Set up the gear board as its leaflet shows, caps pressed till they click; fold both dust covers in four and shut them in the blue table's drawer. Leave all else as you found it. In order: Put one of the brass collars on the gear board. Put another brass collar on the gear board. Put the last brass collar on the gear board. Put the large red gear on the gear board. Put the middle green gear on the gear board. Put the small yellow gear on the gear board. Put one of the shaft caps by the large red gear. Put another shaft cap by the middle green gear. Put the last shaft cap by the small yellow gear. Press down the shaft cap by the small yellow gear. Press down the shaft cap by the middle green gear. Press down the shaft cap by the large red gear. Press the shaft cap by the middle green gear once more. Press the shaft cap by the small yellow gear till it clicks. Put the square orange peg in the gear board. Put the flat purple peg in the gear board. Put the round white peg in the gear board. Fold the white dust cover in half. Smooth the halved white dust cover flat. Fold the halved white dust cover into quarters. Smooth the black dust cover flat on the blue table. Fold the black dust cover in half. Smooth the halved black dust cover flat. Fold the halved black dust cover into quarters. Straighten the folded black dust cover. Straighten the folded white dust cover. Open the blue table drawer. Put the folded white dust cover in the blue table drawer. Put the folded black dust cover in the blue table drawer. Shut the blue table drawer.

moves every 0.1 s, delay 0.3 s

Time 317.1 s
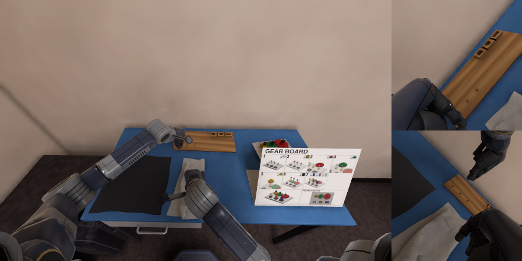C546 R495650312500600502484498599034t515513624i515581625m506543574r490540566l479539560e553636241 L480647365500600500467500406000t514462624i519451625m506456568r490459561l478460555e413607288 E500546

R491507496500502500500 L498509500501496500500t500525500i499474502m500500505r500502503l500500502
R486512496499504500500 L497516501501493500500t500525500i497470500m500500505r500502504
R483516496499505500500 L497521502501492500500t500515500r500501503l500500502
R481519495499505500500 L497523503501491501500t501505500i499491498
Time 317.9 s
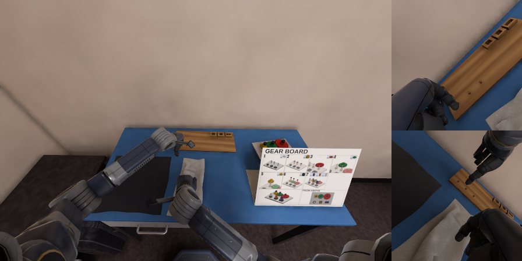C546 R485660310500600500494500600034t515513624i515581625m506543574r490540566l479539560e550636245 L478659366500600502482501402036t514488624i516418626m506456574r490460566l478460559e417613285 E500546

R486523496500505500500 L500525500t500499500i499501499
R487524498500505500500 L500525500500499500500i500501500
R488525498500506501500 L500525500t500499500
R489525498501506501500 L501525500t500498500i500501500
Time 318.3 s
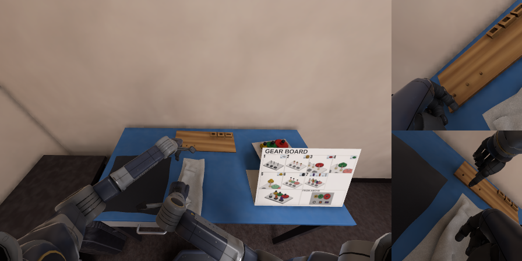C546 R478670308501600500502500600034t515513624i515581625m506543574r490540566l479539560e547636248 L477670367500600502489502401034t515487624i515419626m506456574r490460566l479460559e419616283 E500546

R491524497501506500500 L500523499
R492523498501505500500 L500521499
R495518498501504500500 L501516499
R497512499501503500500 L501510499
